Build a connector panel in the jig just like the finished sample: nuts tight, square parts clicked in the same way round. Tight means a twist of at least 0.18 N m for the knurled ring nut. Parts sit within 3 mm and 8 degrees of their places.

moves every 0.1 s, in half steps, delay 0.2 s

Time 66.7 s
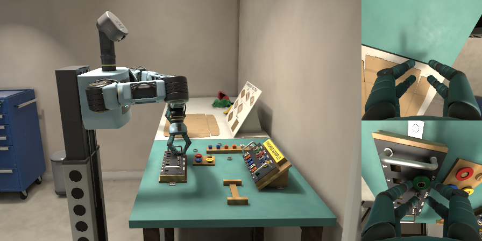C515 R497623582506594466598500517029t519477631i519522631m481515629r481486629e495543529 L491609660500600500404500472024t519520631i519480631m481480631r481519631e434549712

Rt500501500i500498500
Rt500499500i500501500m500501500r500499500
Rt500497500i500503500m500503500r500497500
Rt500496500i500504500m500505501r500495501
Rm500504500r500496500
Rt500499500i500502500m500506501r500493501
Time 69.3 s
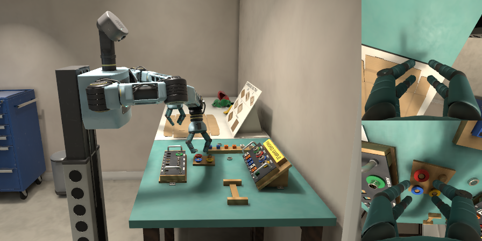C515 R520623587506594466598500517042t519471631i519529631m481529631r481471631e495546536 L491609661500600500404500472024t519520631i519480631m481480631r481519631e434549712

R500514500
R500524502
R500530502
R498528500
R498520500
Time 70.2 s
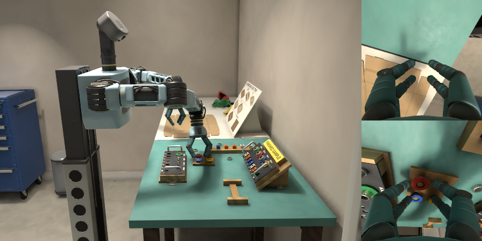C515 R520629587506594466598500517042t519471631i519529631m481529631r481471631e495549538 L491609661500600500404500472024t519520631i519480631m481480631r481519631e434549712

hold
Rt500511500i500490500m500490500r500510500
Rt500504499i500494499m500495499r500505499
Rt500508498i500486497m500487497r500513497
Ri500491498m500492498r500508498
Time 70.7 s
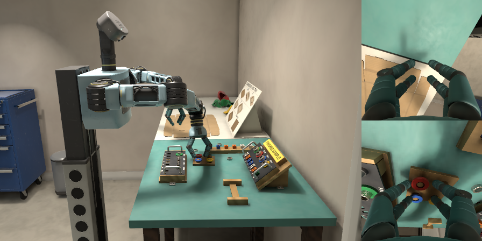C515 R520629587506594467598500517035t519475631i519526631m481525631r481475631e495549537 L491609661500600500404500472024t519520631i519480631m481480631r481519631e435549712

R498496498t500506499i500492498m500493498r500507498
R498492498t500507499i500492498m500495499r500505499
R496480498t500506499i500493499m500498500r500502500
R494464496e502476494
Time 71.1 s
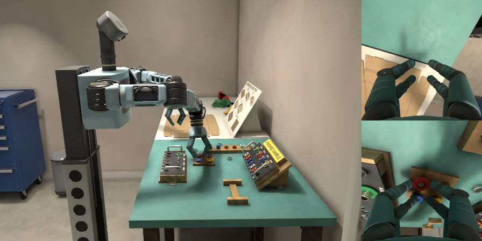C515 R520629587506594466598500518029t519477630i519522630m481516629r481484629e495550537 L491609661500600500404500472024t519520631i519480631m481480631r481519631e435549712

R485448485i500492498e503462482
R471440469i500491498
R448444446i500490497m500498500r500501500
R425454423t500507498i500488496m500496499r500503499
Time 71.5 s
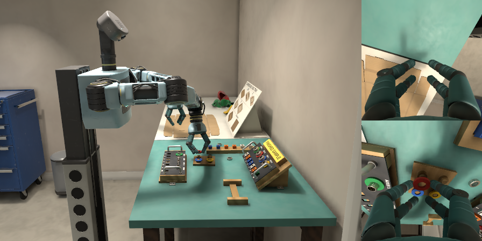C515 R519623586506594467598499518029t519478630i519522631m481515629r481485629e495546536 L491609661500600500404500472024t519520631i519480631m481480631r481519631e435549712

R410470410t500508498i500486496m500495498r500505498
R406484406t500510497i500484495m500494497r500507497
R417498418t500511497i500483494m500494497r500507497
R437506437t500512496i500481493m500494497r500507497
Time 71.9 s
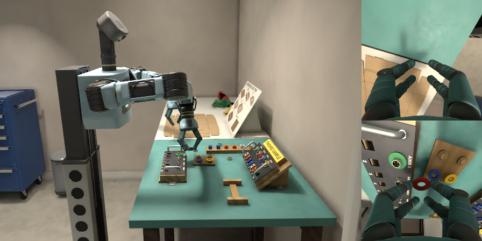C515 R508616575507594467598499518028t519478630i519522631m481511628r481488628e495539523 L491609660500600500404500472024t519520631i519480631m481480631r481519631e434549712

R460510458
R477512477m500497499r500503499
R488512490t500510498i500484495m500500501r500499501
R494510496t500506499i500490497m500506503r500494503e502502506
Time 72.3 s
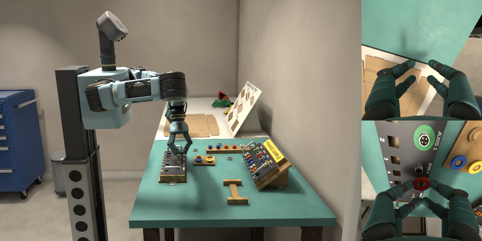C515 R498617565507594467598499518027t519478630i519522631m481507626r481494626e494537512 L491609660500600500404500472024t519520631i519480631m481480631r481519631e434549712

Rt500504499i500492498m500507503r500492503e500494506
R498502498
Rr500496501
hold
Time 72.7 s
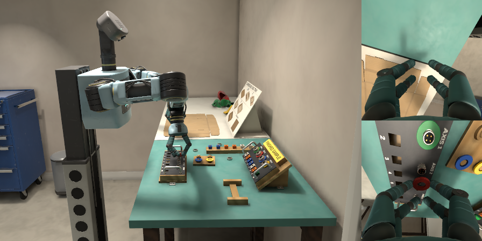C515 R498619564506594466598500517028t519477631i519522631m481512628r481488628e494537512 L491609661500600500404500472024t519520631i519480631m481480631r481519631e434549712

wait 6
R498500506
R495500516
R495500526
R493502530
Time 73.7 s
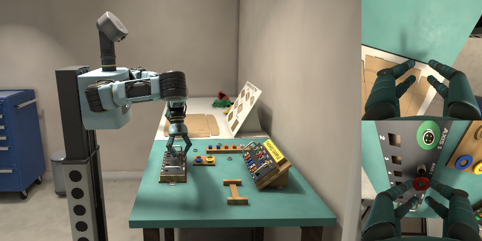C515 R498619564506594466598500517028t519477631i519522631m481514629r481486629e494537513 L491609660500600500404500472024t519520631i519480631m481480631r481519631e434550712

R493506522
R496510512
R498514504
R498518500
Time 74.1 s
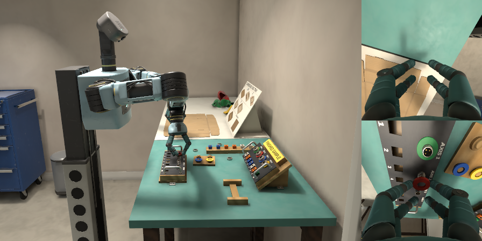C515 R497619569506594466598500517028t519477631i519522631m481514629r481486629e495538517 L491609661500600500404500472024t519520631i519480631m481480631r481519631e434550712

R498518498
R498516498
hold
hold
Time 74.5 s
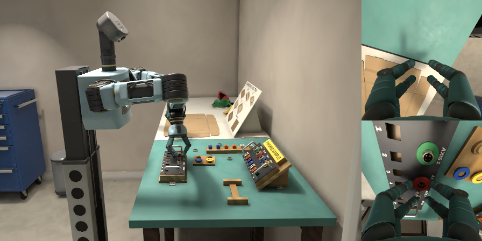C515 R497622569506594466598500517028t519477631i519522631m481514629r481486629e495540518 L491609660500600500404500472024t519520631i519480631m481480631r481519631e434550712

hold
hold
Rt500503500i500496499
Rt500499500i500499500
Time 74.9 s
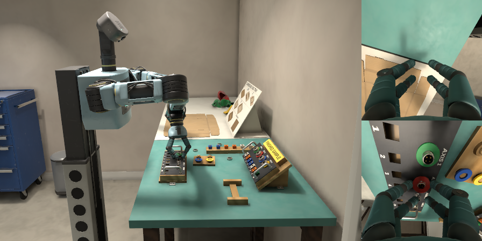C515 R497623569506594466598500517028t518477631i519522631m481514629r481486629e495540518 L491609660500600500404500472024t519520631i519480631m481480631r481519631e434550712

Rt500498500i500502500m500502500r500498500
Rt500496500i500504500m500505500r500495500
R498500498i500504500
Rm500506501r500494501
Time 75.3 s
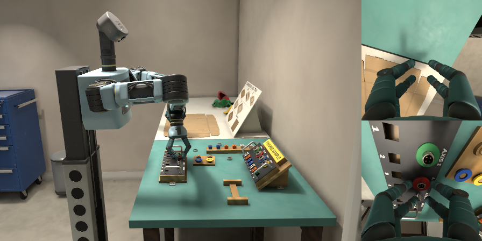C515 R497623569506594466598500517032t518475631i519523631m481515629r481485629e495540518 L491609661500600500404500472024t519520631i519480631m481480631r481519631e434550712

Rt501500500m500508501r500493501
Rt500501500
Ri500501500m500505501r500496501
hold
